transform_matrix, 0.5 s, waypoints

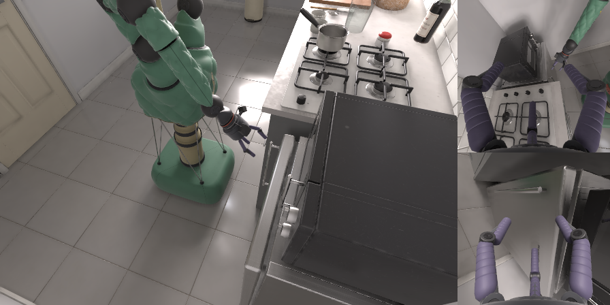R 489 -289 858, 62 16 -76, 61 52 60, 81. L 468 71 1375, 21 -89 -41, -97 -23 0, 102. Camera 612 -913 1613, -22 58 -79, 94 34 -1
right matrix: -0.494 0.605 0.624 0.489 0.840 0.518 0.162 -0.289 -0.225 0.604 -0.764 0.858; gripper: 0.081
left matrix: 0.096 -0.973 0.208 0.468 -0.395 -0.229 -0.890 0.071 0.914 0.003 -0.406 1.375; gripper: 0.102

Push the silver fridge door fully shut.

right matrix: -0.497 0.608 0.619 0.458 0.839 0.519 0.165 -0.287 -0.221 0.602 -0.768 0.874
left matrix: 0.096 -0.973 0.209 0.469 -0.394 -0.230 -0.890 0.070 0.914 0.003 -0.406 1.374
